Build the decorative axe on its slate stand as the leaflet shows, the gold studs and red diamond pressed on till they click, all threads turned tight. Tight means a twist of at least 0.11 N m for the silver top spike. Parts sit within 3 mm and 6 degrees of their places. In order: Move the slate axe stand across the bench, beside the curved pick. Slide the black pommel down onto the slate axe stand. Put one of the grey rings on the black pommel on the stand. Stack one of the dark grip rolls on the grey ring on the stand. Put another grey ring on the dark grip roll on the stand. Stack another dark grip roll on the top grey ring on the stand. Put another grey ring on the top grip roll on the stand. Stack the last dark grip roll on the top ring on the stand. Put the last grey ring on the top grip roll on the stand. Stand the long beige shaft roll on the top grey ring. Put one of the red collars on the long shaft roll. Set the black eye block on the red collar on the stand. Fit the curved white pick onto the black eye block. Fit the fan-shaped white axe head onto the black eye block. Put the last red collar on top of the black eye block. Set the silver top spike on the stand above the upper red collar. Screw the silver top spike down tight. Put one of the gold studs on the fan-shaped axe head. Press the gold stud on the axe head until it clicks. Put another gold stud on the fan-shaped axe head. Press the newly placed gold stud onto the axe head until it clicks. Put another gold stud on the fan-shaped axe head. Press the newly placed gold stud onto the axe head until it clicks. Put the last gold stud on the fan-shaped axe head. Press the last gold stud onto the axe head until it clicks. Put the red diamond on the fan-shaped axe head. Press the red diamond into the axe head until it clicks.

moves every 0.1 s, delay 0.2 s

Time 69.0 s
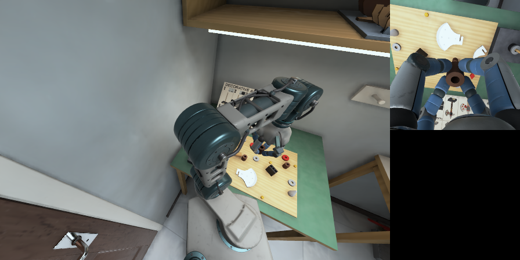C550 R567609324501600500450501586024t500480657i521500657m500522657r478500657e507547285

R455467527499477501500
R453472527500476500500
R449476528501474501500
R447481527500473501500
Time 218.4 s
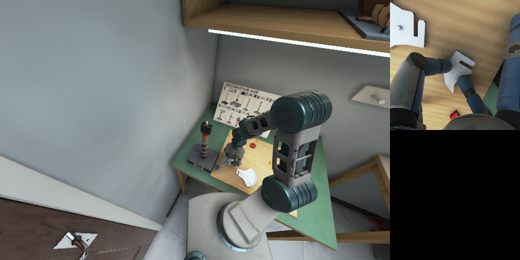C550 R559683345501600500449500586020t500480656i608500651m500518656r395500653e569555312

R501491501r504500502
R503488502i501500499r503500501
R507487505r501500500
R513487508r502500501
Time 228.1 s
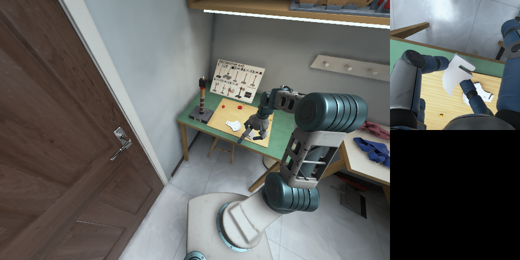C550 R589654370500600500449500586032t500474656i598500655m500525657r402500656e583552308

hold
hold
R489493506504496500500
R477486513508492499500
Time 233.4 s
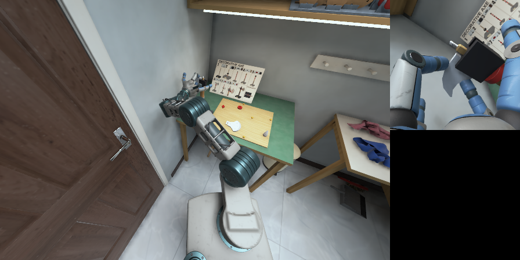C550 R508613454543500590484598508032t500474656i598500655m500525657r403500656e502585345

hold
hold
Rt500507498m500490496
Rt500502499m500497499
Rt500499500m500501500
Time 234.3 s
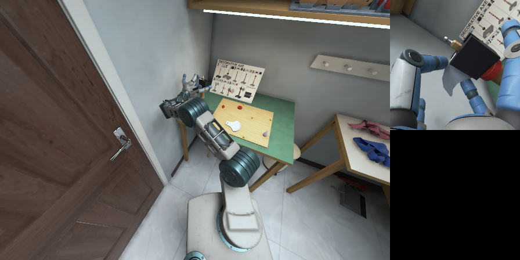C550 R508614454543500590484598508038t500471657i598500655m500528657r403500656e502585345

Rt500499500i517500491m500503500r485500491
Rt500499500i518500489r483500490
Rt500499501i516500489m500502501r484500489
Rr487500490
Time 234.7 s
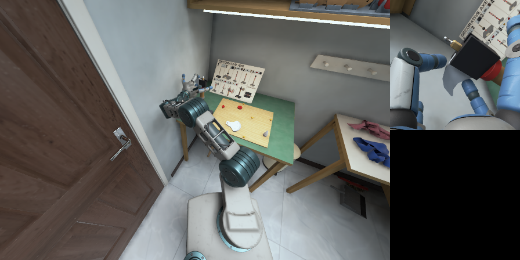C550 R508614454543500590484598508044t500469657i611500648m500531657r391500649e502585345

Ri506500495r491500492
Ri505500495r494500495
Ri504500496
R499500497i503500497
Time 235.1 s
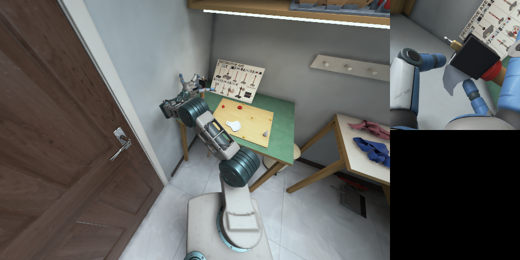C550 R508614454543500590484598508046t500468658i621500641m500532658r378500640e502585345

R496500492
R494500487
R491500483
R492500483
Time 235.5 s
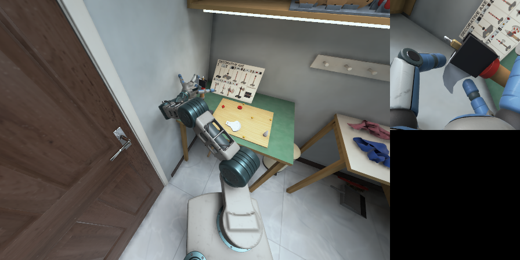C550 R506614451543500590484598508046t500468658i624500638m500532658r376500638e501584344

R493500486
R497500491
hold
hold
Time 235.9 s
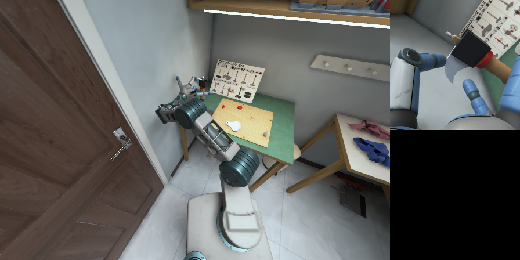C550 R503614445543500590484598508046t500468658i624500638m500532658r376500638e499583341

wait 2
Rt500499500m500501500
Rt500491502i496500503m500509502r504500503
Rt500471505i487500510m500529505r513500510
Rt500452503i477500516m500543503r523500516
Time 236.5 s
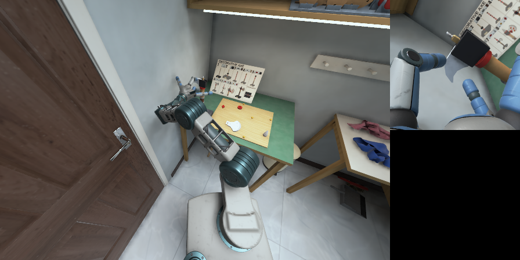C550 R503614445543500590484598508049t500466658i623500639m500534658r377500639e499583341

Rt500452498i474500516m500552498r526500516
Rt500468495m500538495
Rt500484495r511500505
Rt500493498
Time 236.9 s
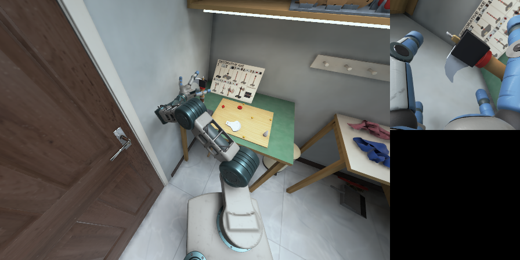C550 R503614445543500590484598508153t500413660i598500655m500585660r402500656e499583341

Ri498500501
R500500499500500501500t500505500i493500500m500495499r507500500
R503502491496499506500t500512500i487500500m500489500r512500500
R508504482492499512500t500511500i488500500m500489500r512500500
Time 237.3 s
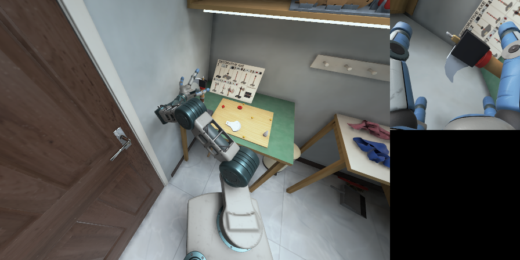C550 R503614445543500590483598508161t500408658i593500658m500592658r408500658e499583341

R515506472488499519500t500511500i489500500m500489500r511500500
R518509465486499524500t500511500i488500500m500489500r511500500e544459471
R523512460486501528500t500511500i489500500m500489500r511500500e552462469
R527515459487504530500t500510500i489500500m500489500r511500500
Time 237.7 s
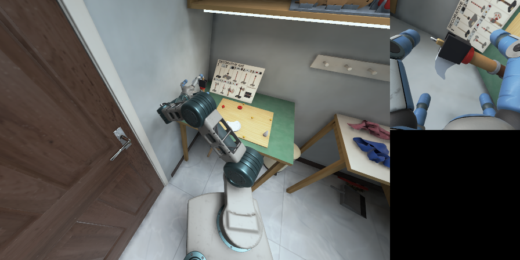C550 R508617434538523589460591494136t500423658i578500658m500578658r422500658e512569331

R529517460488506531500t500511500i489500500m500489500r511500500
R531519462489507531500t500511500i489500500m500489500r511500500
R535521464490508530500t500511500i489500500m500489500r511500500
R537523466491510529500t500511500i489500500m500489500r511500500
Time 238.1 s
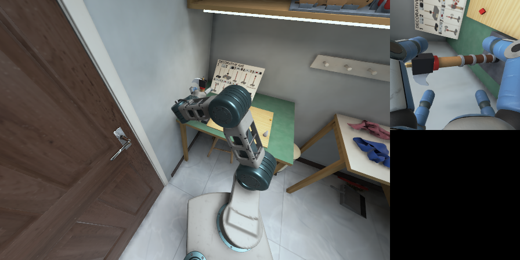C550 R519625417528551582424564486110t500437658i565500658m500565658r435500658e534556319

R538525469491511529500t500511500i488500500m500489500r511500500
R539527472491512529500t500510500i488500500m500488500r512500500
R540528476492514528500t500505500i495500500m500495500r505500500
R539529479492516527500t500504500i495500500m500495500r505500500
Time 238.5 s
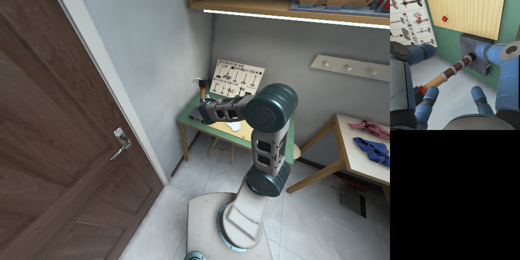C550 R534636404514568572404526495084t500450658i552500658m500552658r448500658e554550309

R537529483492519527500t500504499i495500499m500495499r505500499
R536529486493521526500t500507498i490500498m500490498r510500498
R532527489494522524500t500500499i499500500m500498500r502500500
R527525492495522521500t500498500m500501500
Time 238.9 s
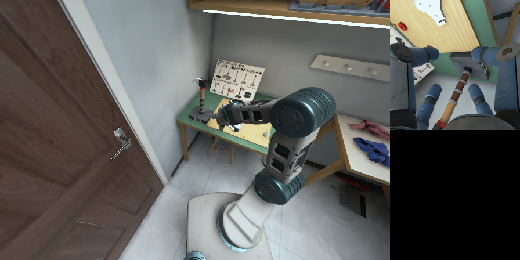C550 R549648396504578563403488521071t500456657i545500657m500546657r454500657e566550305

R520519495496519517500
R514513497497514512500r498500500
R507507498499507506500
hold
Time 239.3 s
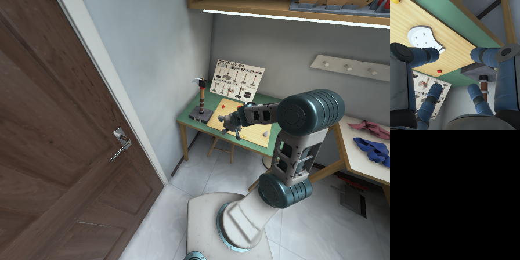C550 R558657393500582558418467547074t500454657i546500658m500546657r454500658e570551308

hold
R500500500
hold
R501500500 B503500500
B513500500
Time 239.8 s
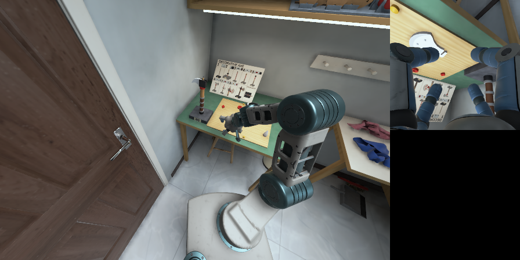C550 R559657393500582558419466548074t500454657i546500658m500546657r454500657e570551308

B526500499
B539500498
B549500498
B556500498
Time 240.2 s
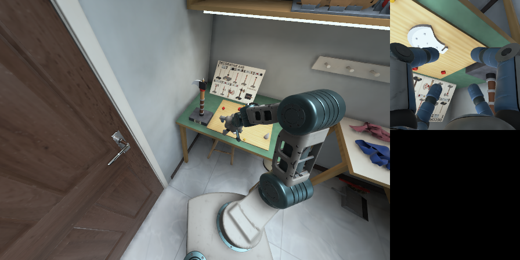C550 R559657393500582558419466548074t500454657i546500658m500546657r454500657e570551308

B560500497
B560500496
B557500497
B550500497
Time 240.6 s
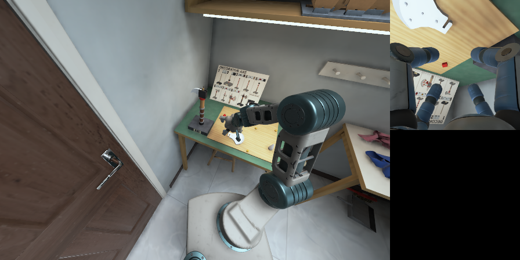C550 R559657393500582558419466548074t500454657i546500658m500546657r454500657e570551307

B539500498
B527500499
B514500500
hold
